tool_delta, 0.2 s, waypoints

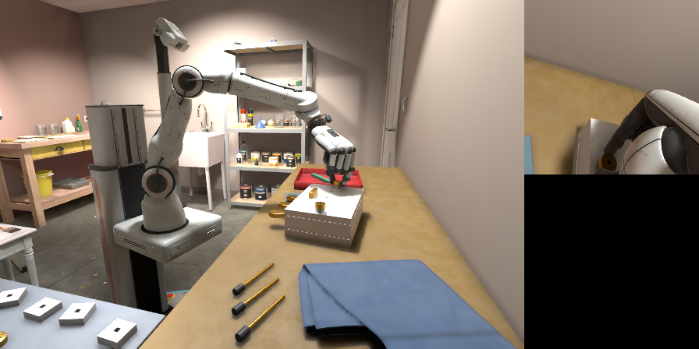R 262 271 990, 1 100 0, 65 -1 -76, 10, tips 22 44 176, 23 86 178, 9 64 89, -15 60 80, -31 59 72. Base. Camera 385, 0 24 97, 100 2 0

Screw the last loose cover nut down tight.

R500499499500499545490t503520494i504478492m500499501r500500499l501500500 B500500500
